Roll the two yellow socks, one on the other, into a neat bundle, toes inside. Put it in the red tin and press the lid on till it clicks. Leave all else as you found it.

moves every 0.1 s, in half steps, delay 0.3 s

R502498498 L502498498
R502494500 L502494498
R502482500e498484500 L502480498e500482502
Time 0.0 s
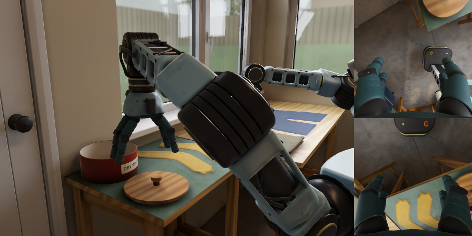C514 R565577477500600500413500452112t519434631i519566631m481566631r481434631e640535468 L486557398500600500588500548112t519566631i519434631m481434631r481566631e520524333

R502464498e500466500 L504462501e500464502
R504446499e500450500 L504444501e499448504
R504436499e498446500 L504436499e501444504
R504438499e496446499 L502438498e501444504
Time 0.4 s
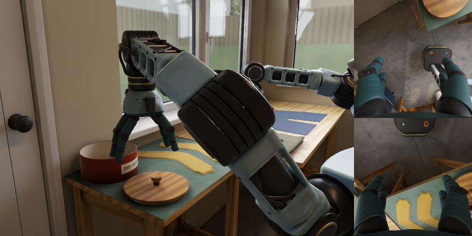C514 R565575478500600500413500452112t519434631i519566631m481566631r481434631e640535467 L486555398500600500588500548112t519566631i519434631m481434631r481566631e520523333

R502442498e496448499 L502442498e499446504
R502446498e498448500 L502446498e500448502
R502450498e498450500 L502450498e498448502
R502462498e502452502 L502460498e497452497
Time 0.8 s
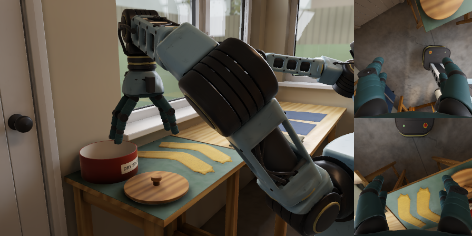C514 R565565478500600500413500452112t519434631i519566631m481566631r481434631e640526467 L486545398500600500588500548112t519566631i519434631m481434631r481566631e520514333

R502478498
hold
hold
hold
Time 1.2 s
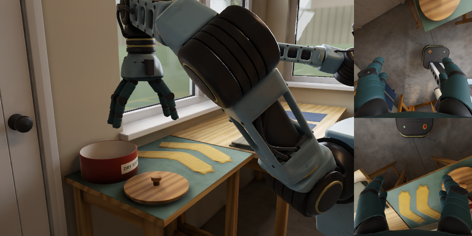C514 R565557477500600500413500451112t519434631i519566631m481566631r481434631e640517467 L486537398500600500588500548112t519566631i519434631m481434631r481566631e520505333

hold
hold
L504498499 B502499501
B508498502
B516496505
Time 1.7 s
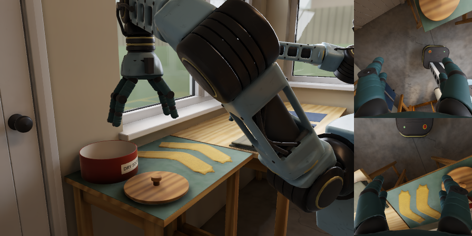C514 R565557477500600500413500452112t519434631i519566631m481566631r481434631e640515467 L486537398500600500588500548112t519566631i519434631m481434631r481566631e519503333

B524493507
B531490510
B538489512
B544488514
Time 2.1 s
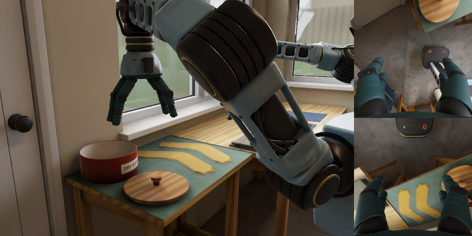C514 R563556481500600500413500451112t519434631i519566631m481566631r481434631e638515471 L485537401500600500587500549112t519566631i519434631m481434631r481566631e519503336

B549486516
B554484517
B558484518
B560483519
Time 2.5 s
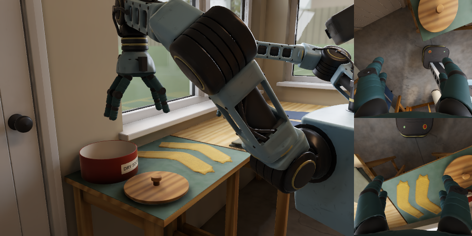C514 R555557496500600500415500448112t519434631i519566631m481566631r481434631e631515487 L480537413500600500585500552112t519566631i519434631m481434631r481566631e517503348

B561483520
R502498498 B562483520
B561483519
B559483518
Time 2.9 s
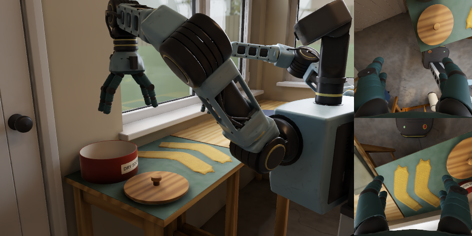C514 R542557517500600500418500443112t519434631i519566631m481566631r481434631e619515511 L472537431500600500582500557112t519566631i519434631m481434631r481566631e512503366

B556484518
B553485517
B548486515
B542488513
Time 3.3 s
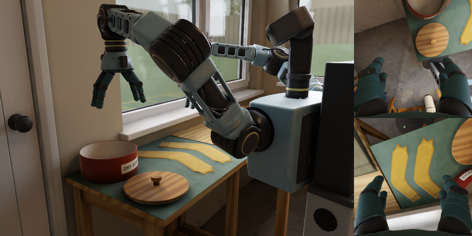C514 R528557539500600500421500439112t519434631i519566631m481566631r481434631e605515537 L462537448500600500579500561112t519566631i519434631m481434631r481566631e506503386

B535490511
B529491509
B521493507
B513496504
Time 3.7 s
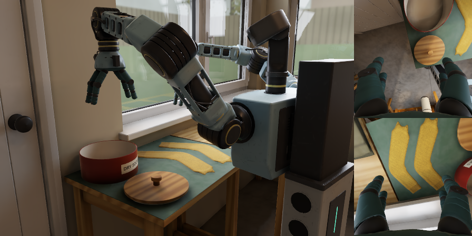C514 R516557554500600500424500435112t519434631i519566631m481566631r481434631e593515557 L454537461500600500576500564112t519566631i519434631m481434631r481566631e501503402

B506499502
hold
hold
hold
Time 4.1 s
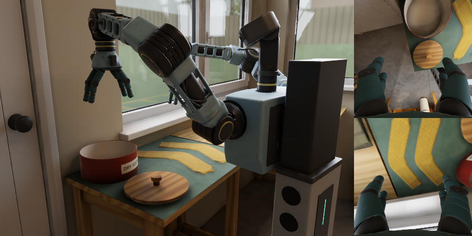C514 R511557561500600500425500434112t519434631i519566631m481566631r481434631e587515566 L451537466500600500575500566112t519566631i519434631m481434631r481566631e498503409

hold
hold
L503500497502502500500
L504506491505504497500
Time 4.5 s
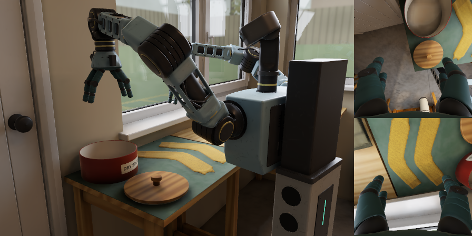C514 R511557560500600500425500434112t519434631i519566631m481566631r481434631e586515566 L451537466500600500575500566112t519566631i519434631m481434631r481566631e498503409

L506512483510510494500
L509522477514516491500e495530464
L512532474521524488500e494542452
L514540474529532488500e492556445
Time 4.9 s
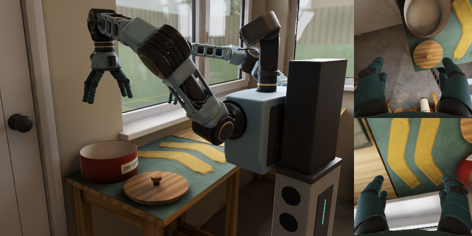C514 R511557560500600500425500434112t519434631i519566631m481566631r481434631e586515567 L451537465501600501576499565112t519566631i519434631m481434631r481566631e498504408

L514544481536540487500e484574441
L513546495543548491500e477590444
L514546513550554495500e467602452
L515542534555562500500e459610464
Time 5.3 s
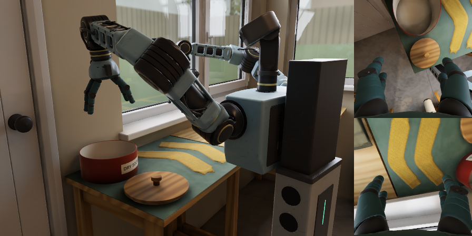C514 R511557560500600500425500434112t519434631i519566631m481566631r481434631e586515567 L452542462508599512583487554112t519566631i519434631m481434631r481566631e497511400

L520536558560570505500e449616483
L529526584563578512500e437614507
L542514607563586520500e425608533
L557502625562590526500e418590556
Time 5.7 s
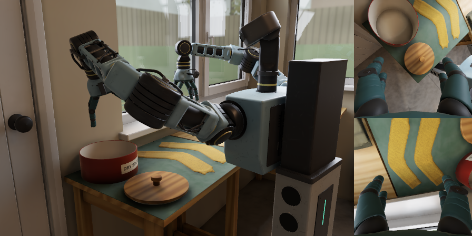C514 R511557560500600500425500434112t519434631i519566631m481566631r481434631e586515567 L455551464521590539595472514112t519566631i519434631m481434631r481566631e492528391

L568496638557594531500e417570582
Re498502500 L575498645548598533500e415542606
L575506645537598537500e421514628
L572518640524594540500e433480637
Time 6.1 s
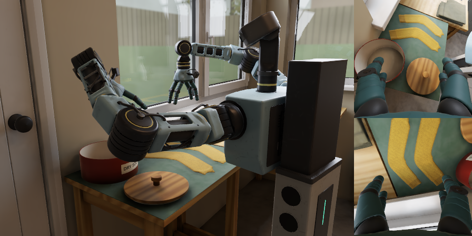C514 R511557560500600500425500434112t519434631i519566631m481566631r481434631e586515567 L462553483537575555589488457112t519566631i519434631m481434631r481566631e480547395

L568528629511586545500e450454636
L560536611502578549500e470432629
L547536592494570554500e491412619
L529534572490562557500e508402604
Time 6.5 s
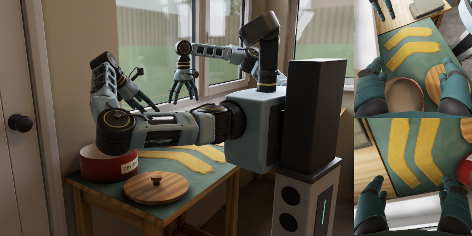C514 R511557560500600500425500434112t519434631i519566631m481566631r481434631e586515567 L475555507550574544550517415112t519566631i519434631m481434631r481566631e466551415

L511526554488554557500e522400587
L494520538486544556500e531406572
L482512525485536552500e537414557
L474504515486528546500e539424545
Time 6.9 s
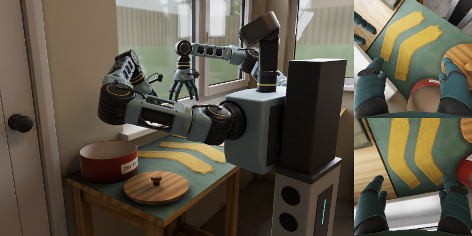C514 R511557560500600500425500434112t519434631i519566631m481566631r481434631e586515567 L482562523538590521503522402112t519566631i519434631m481434631r481566631e463538436

L472496508487522540500e537438535
L475492503489514532500e531452525
L482492500491510523500e523468517
L490494500
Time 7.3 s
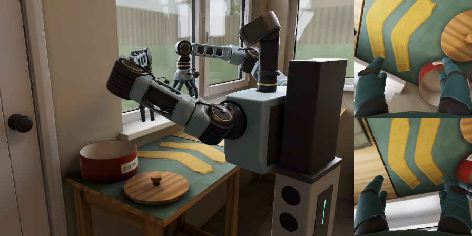C514 R511557560500600500425500434112t519434631i519566631m481566631r481434631e586515567 L479564527513599507476510403112t519566631i519434631m481434631r481566631e469522447

hold
hold
hold
hold
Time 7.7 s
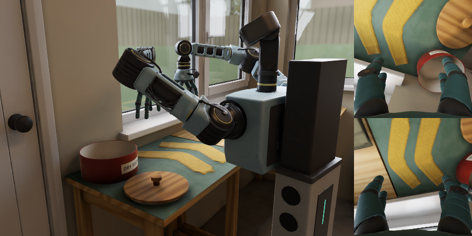C514 R511557560500600500425500434112t519434631i519566631m481566631r481434631e586515567 L475563527501600502470502405112t519566631i519434631m481434631r481566631e474516450

hold
hold
L504498499
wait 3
R515512489500502500500t500502500i500499500m500499500r500501500 L511508517t500498500i500502500m500502500r500498500
R527526479500504500500t500506502i500491503m500491503r500509503 L517518534t500494502i500509503m500509503r500491503
R537536473500506500500t500504500i500496500m500496500r500504500 L522526548t500496500i500505500m500505500r500496500
R539540472500506500500t500505502i500491503m500491503r500509503 L523528552t500494502i500509503m500509503r500491503
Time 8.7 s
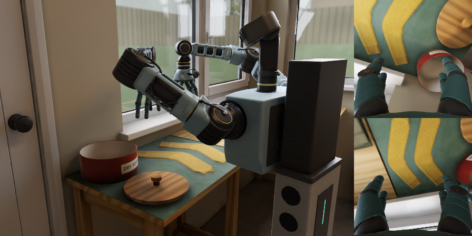C514 R511557560500600500425500434112t519434631i519566631m481566631r481434631e586515567 L475563527501600502470502405112t519566631i519434631m481434631r481566631e474515450

R539540470500506500500t500514503i500478504m500478504r500522504 L523530552t500486503i500522504m500522504r500478504
R537540469t500502499i500499499m500499499r500501499e528500514 L523530552502500502500t500498499i500501499m500501499r500499499e515504554
R537538469498506500500e526500512 L521528552i500496497m500496497r500504497e517504553
R537538471498506500500t500496497i500503496m500503496r500497496e524500511 L522528550t500504497i500492496m500492496r500508496e517506553
